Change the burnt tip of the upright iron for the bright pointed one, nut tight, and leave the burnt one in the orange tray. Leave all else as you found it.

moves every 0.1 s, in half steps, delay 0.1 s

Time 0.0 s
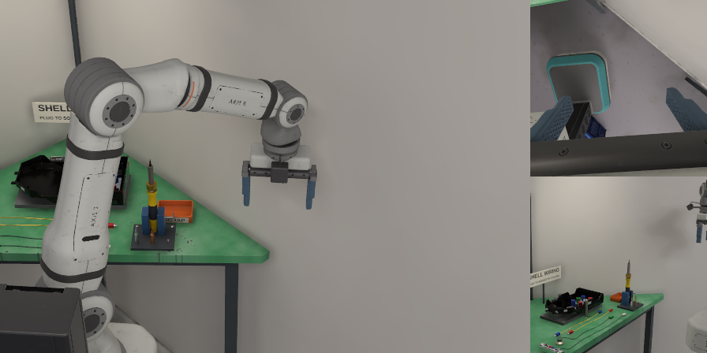C538 R519781580500600500600500495110e448688530

hold
R500504500
R500518500e500518500
R500534500e500536500
R500546500e500544500
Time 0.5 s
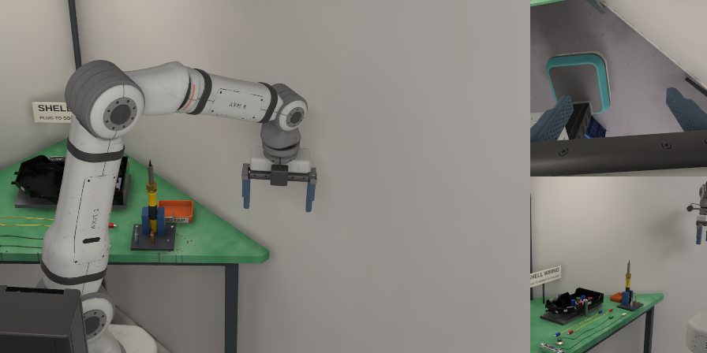C538 R519784580500600500600500495110e448689530

R500550500e502542502
R500548500e502542502
R500544500e500542500
R500540500e500542500
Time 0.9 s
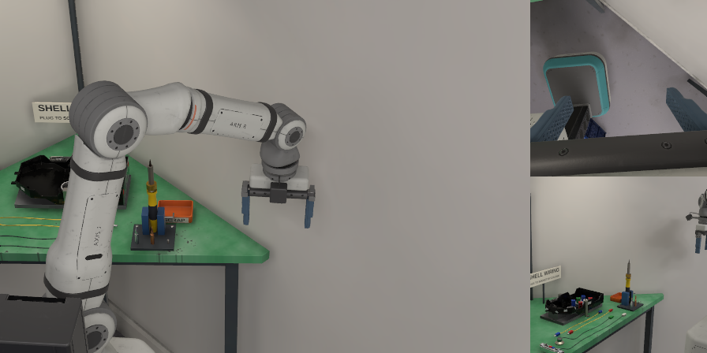C538 R519794580500600500600500495110e449699530

R500536500e498540498
R500524500e496538496
hold
hold
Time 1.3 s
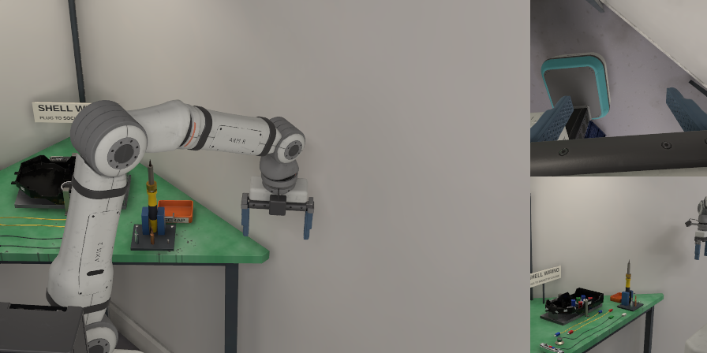C538 R519801580500600500600500495110e448707530

hold
hold
hold
R481500517500518500460
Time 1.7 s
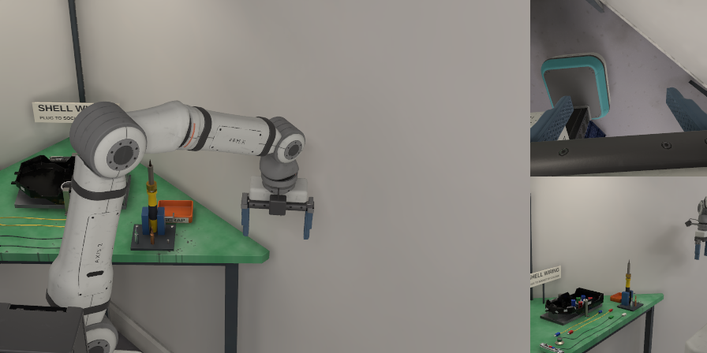C538 R519801580500600500600500495110e448708530

R459496535500536500460
R433492557500556500460
R416490572500574502460
R408490579500584502460
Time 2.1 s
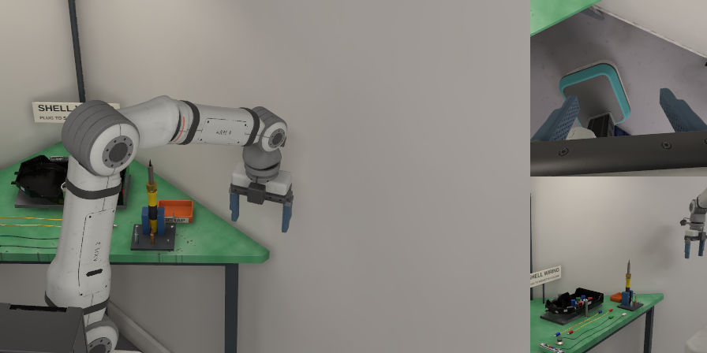C538 R509800589501600500593499464091e445707530

R405490583500586500460
R405490583500586500460
R405490583502586502466
R405490585502586502500
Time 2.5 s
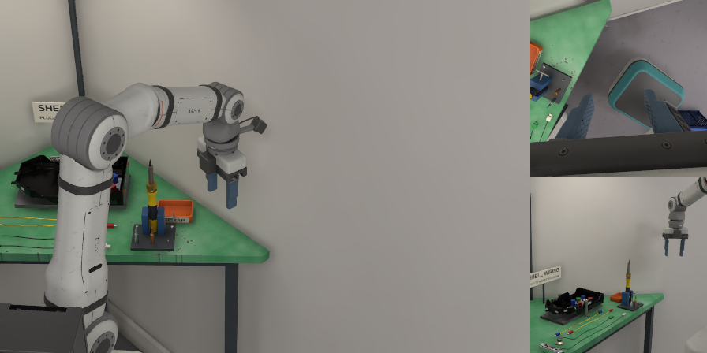C538 R491798604501600499560499420059e441707533

R403488585500586502500
R403488585500586500500
R405490583500586500500
R407490583502586500500
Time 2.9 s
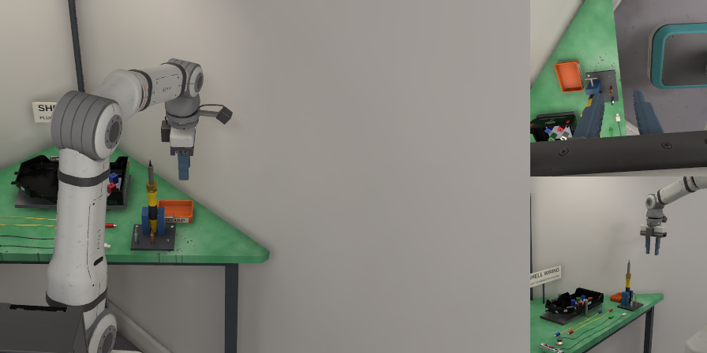C538 R468795625501600499492499400034e438708540

R412490579502580502500
R429492563502564502500
R450494544500546500500
R474496522500524500500
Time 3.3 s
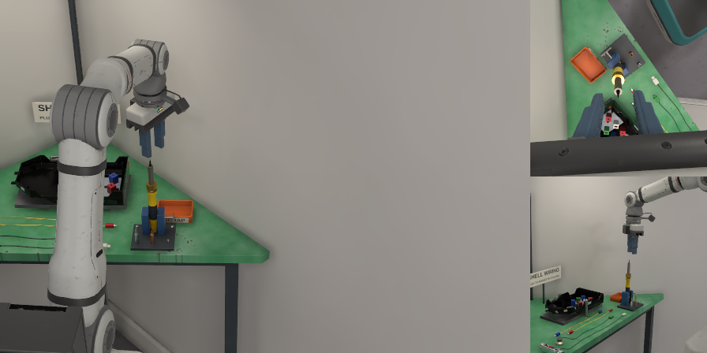C538 R451793640500600500443500418034e435711550

hold
hold
hold
R500514500502512500500
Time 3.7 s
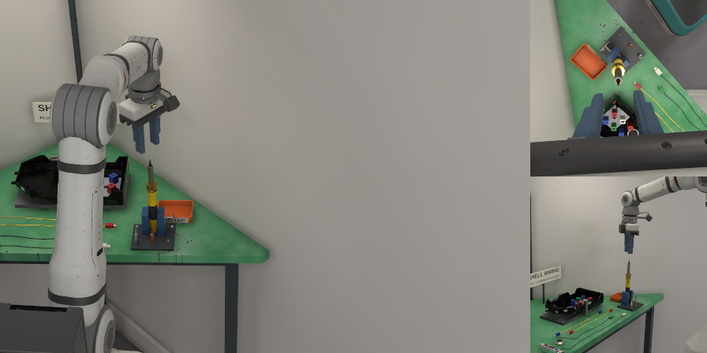C538 R449793641500600500437500422034e435712552

R502528498502526500500
R502534498500532500500
R502534498500534500500
R502536498500534500500
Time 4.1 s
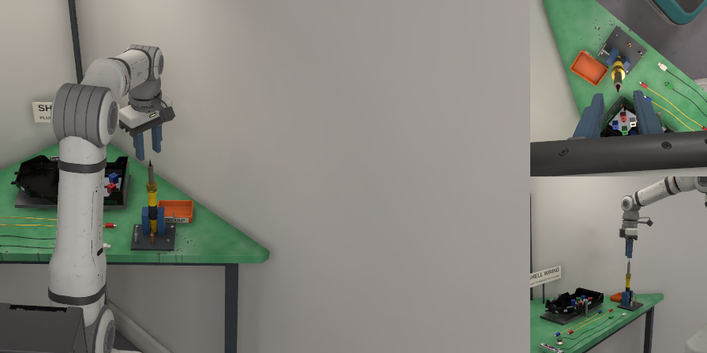C538 R449799641500600500424500435034e435712553

R502536498500534500500
R502536498500534500500
R502536498500536500500
R502536498500536500500
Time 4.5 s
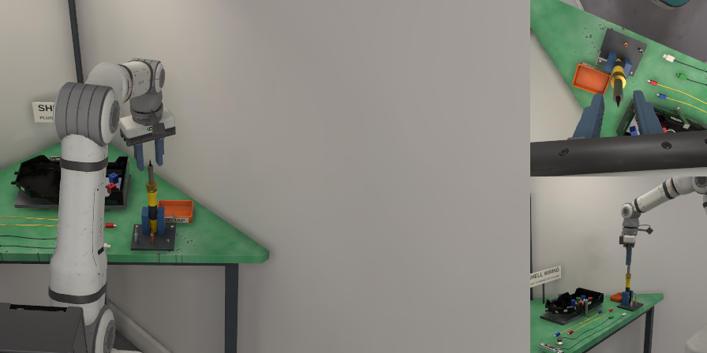C538 R450807641500600500410500457034e435713555

R502536498500534500500
R502538498500534500500
R502540498500532500500
R502538500500528500500
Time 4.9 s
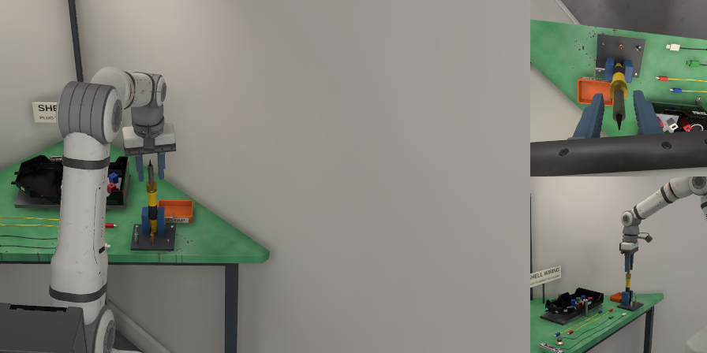C538 R450815641500600500402500482034e436714558

R500534500500522500500
R500520500
hold
hold
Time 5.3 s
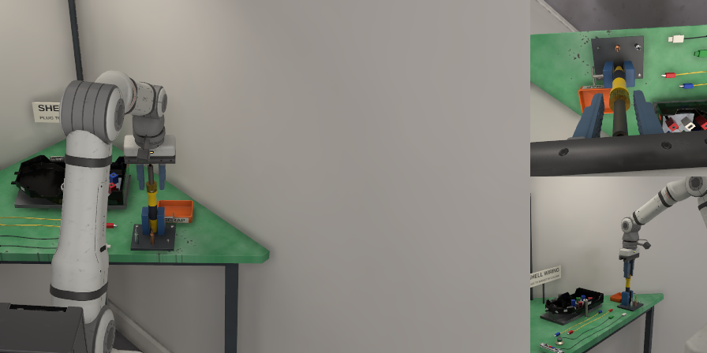C538 R450821641500600500400500494034e436716561

R500500498500500500466
hold
hold
R500498500
hold
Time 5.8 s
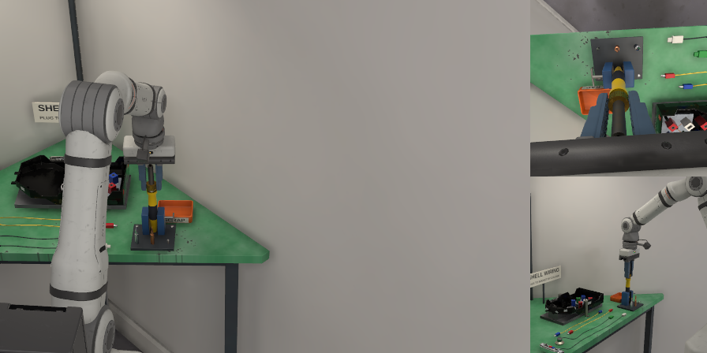C538 R450821640500600500400500495023e436716561

hold
R502498500500450500500
R502498500500400500500
R502498500502382500500
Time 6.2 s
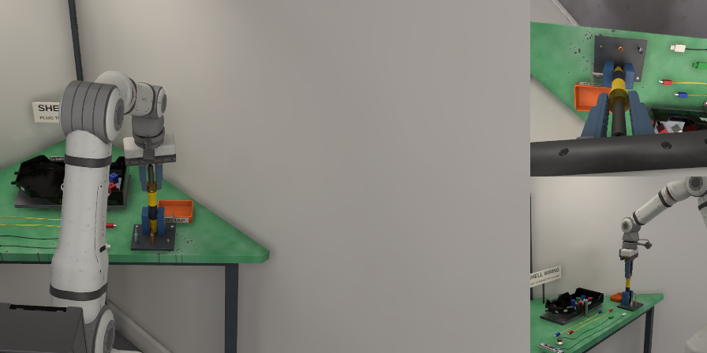C538 R450821640500600500405500470022e436716561

R502498500502380500500
R502498500500378500500
R502498500500378500500
R502498500500380500500
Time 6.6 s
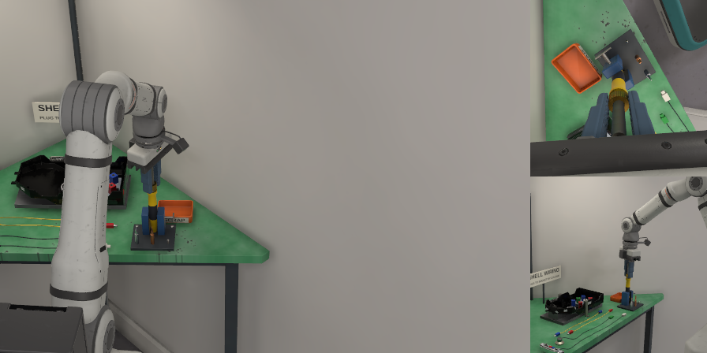C538 R450821640500600500464500407022e437716561

R500498500502380500500
R500498500502378500500
R500498500502378498500
R500498498502380498500
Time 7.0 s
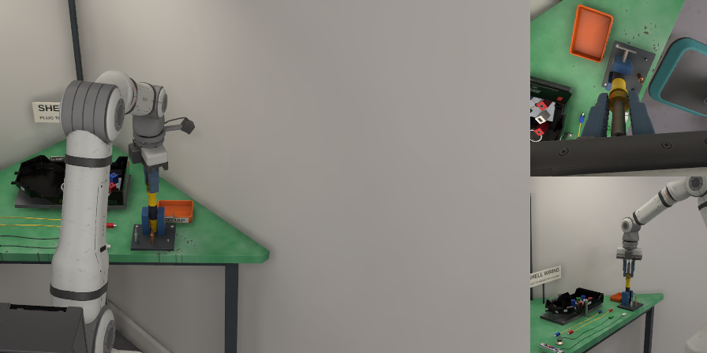C538 R450821641500600500550500414022e437716561

R500498498500380500500
R502498498500380500500
R502498498500380500500
R502498498500380500500
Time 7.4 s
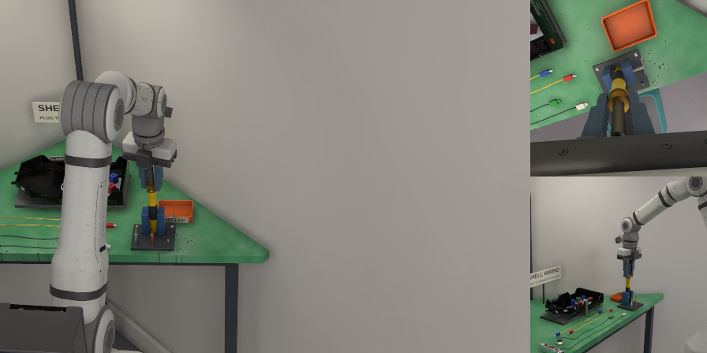C538 R450821641500600501599500485022e436716560

R502498498500380500500
R502498498500380500500
R502498498500378500500
R502498498500378500500
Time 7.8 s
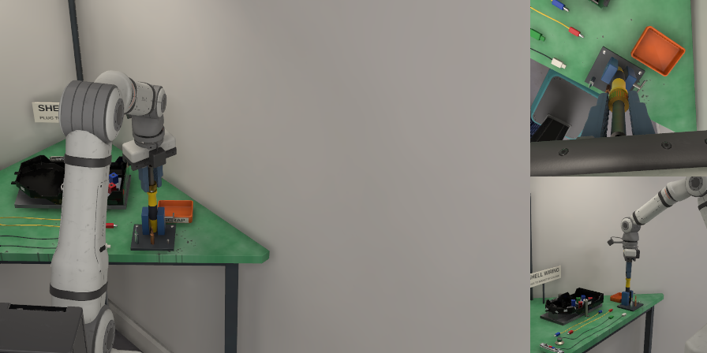C538 R450821641500600500573500568022e436716561

R502498498502380500500
R502498498502380500500
R504498498500380500500
R504498498500380498500
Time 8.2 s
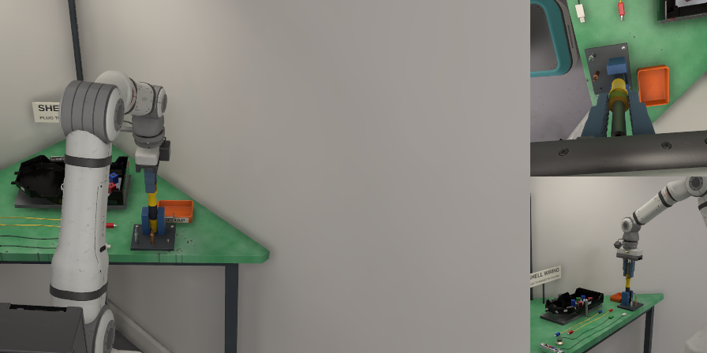C538 R450821641499600500492500600022e436716560

R504498500502378498500
R504498500502378500500
R502498500502396500510
R502498500502480500506
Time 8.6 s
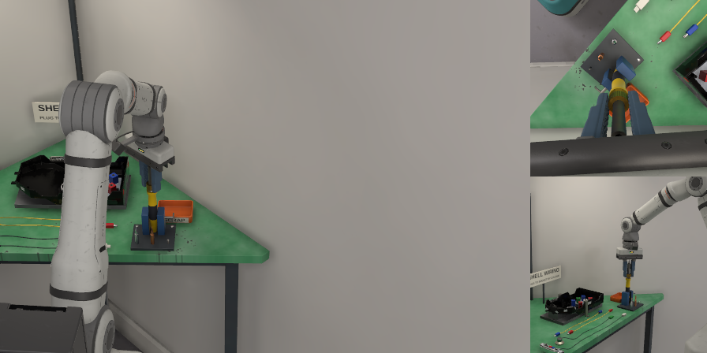C538 R450821640500600500418500557022e436716561

R502498500500568500500
R502500500500612500500
R500500500500620500500
R500500500500620500500
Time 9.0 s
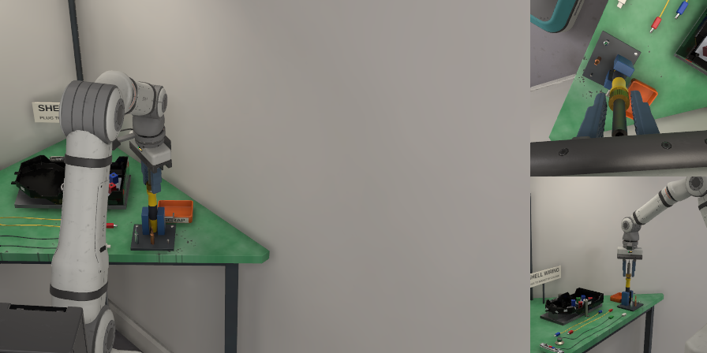C538 R450821641500600501453499588028e437716560

R500500500500620500500
R500500500498622500500
R500500498498622500500
R500500500500620500500
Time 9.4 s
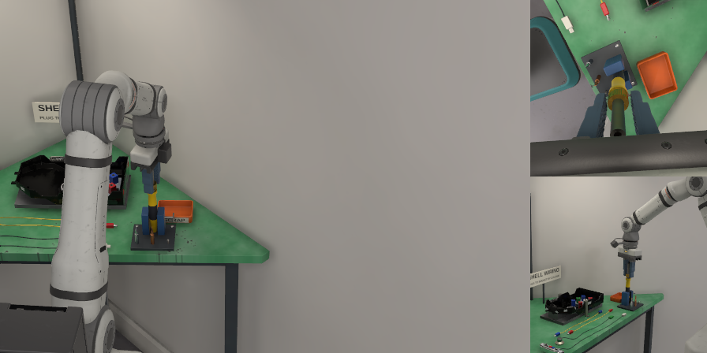C538 R450820640500600500540500592028e436716560

R500498500500620500500
R500498500500620500500
R500500500500620500500
R498500500500620502500
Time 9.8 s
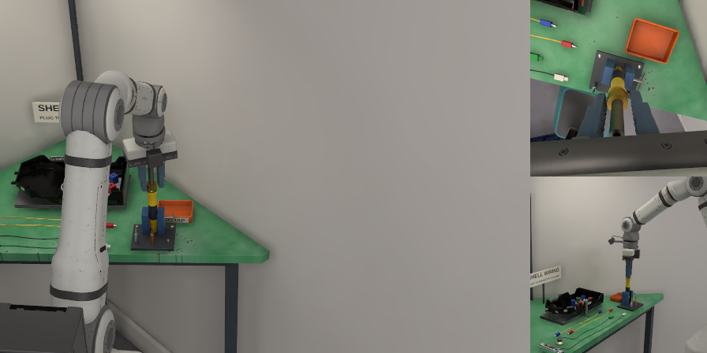C538 R450820641500600501597500526028e436716560

R500500500500622502500
R500500500500622500500
R500500500500620500500
R500500498500620500500
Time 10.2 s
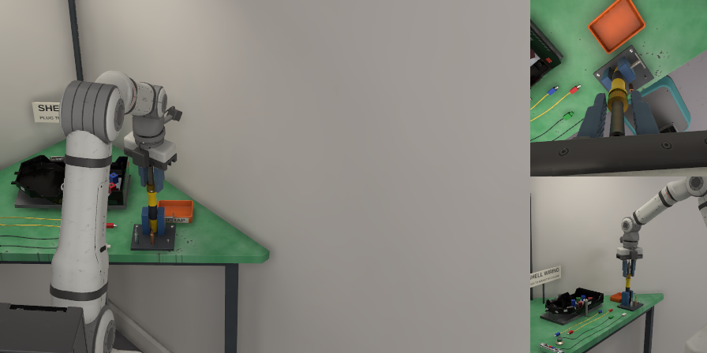C538 R450821641500600501580500440028e436716560

R500498498498620502500
R500498500500620502500
R500500500500620500500
R500500500500620500500
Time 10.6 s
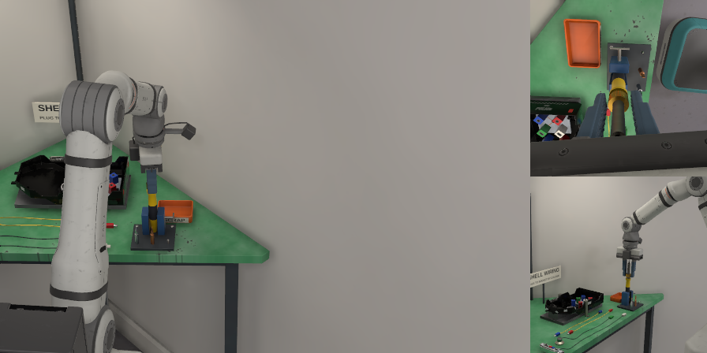C538 R450820641500600501503501400028e437716560

R500500500500620500500
R500500500500622500500
R500500500498622500500
R500500500500620502500
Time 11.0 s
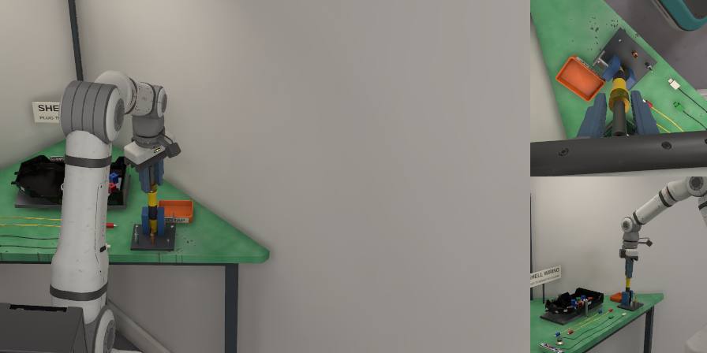C538 R450820640500600501424501435028e436716560

R500500500500612500500
R500498498500570500500
R500498500500526500500
R500500500
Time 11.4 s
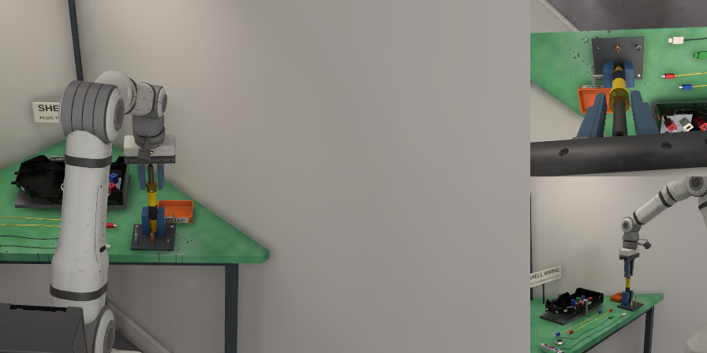C538 R450820640500600501400500494028e436716560

R500500500
R500500500500498500472
R500500500500496500500
R500500500500484500500
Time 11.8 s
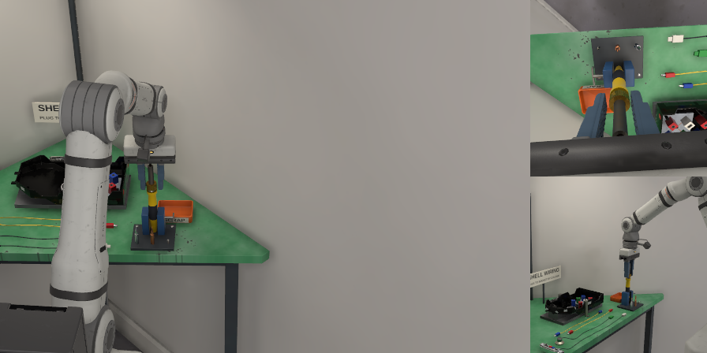C538 R450820641500600501400500494026e437716560

R502500500500444500500
R502500500500404500500
R502500500500384500500
R502500500500380500500
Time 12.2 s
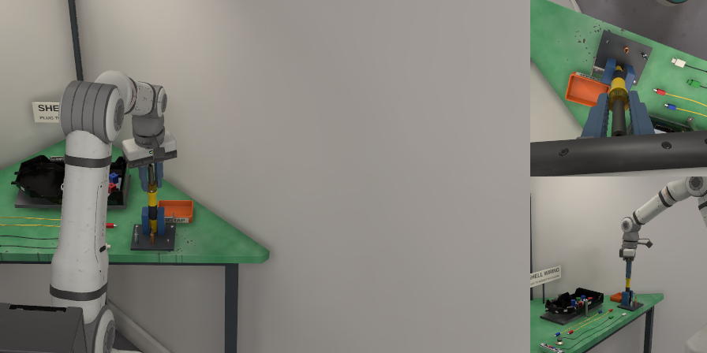C538 R450820640500600500415500448022e436716560

R502500500502378500500
R502500500502378500500
R502500500502380498500
R502500500500380498500
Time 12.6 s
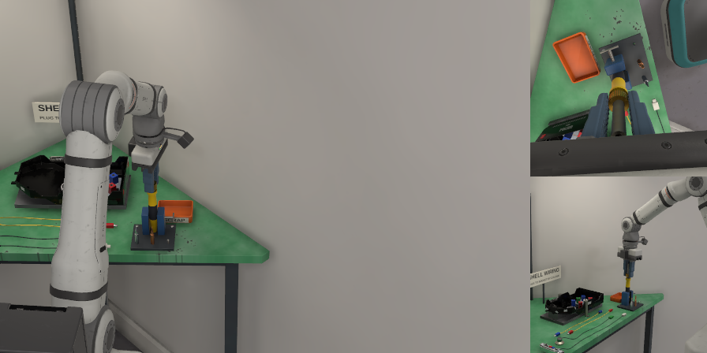C538 R450820641499600500488500401022e437716560

R502500500500380498500
R502500500500380500500
R502500500500380500500
R502500498502380500500
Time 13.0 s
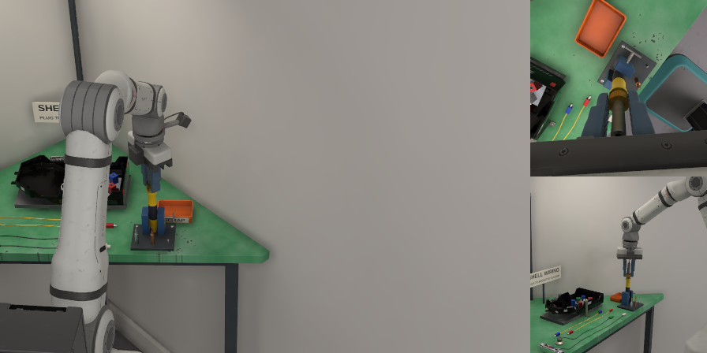C538 R450820641500600500570500428022e436716561

R502500498502380500500
R502500498500380500500
R502500498500380500500
R502500498500380500500
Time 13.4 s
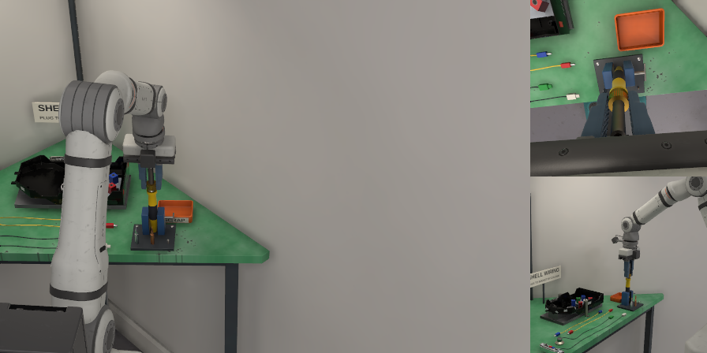C538 R450820641500600500600500510022e436716560

R502500498502380500500
R502500498502380500500
R502500498500382498500
R502500498500382498500
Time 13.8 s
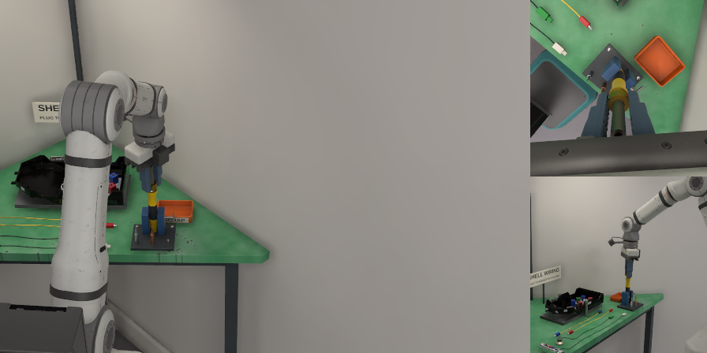C538 R450820641499600501555500583022e437716560

R502500498500380498500
R502500500502380498500
R502500500502380500500
R502500500502380500500
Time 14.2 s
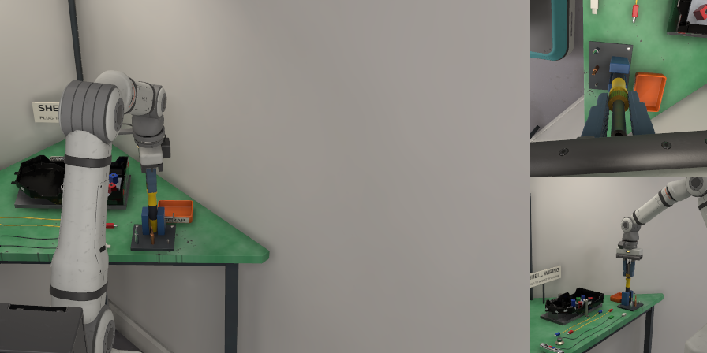C538 R450820641500600500470500595022e436716560

R502500500502380500500
R502500500502396500510
R502500500500478500507
R502500500500568500500
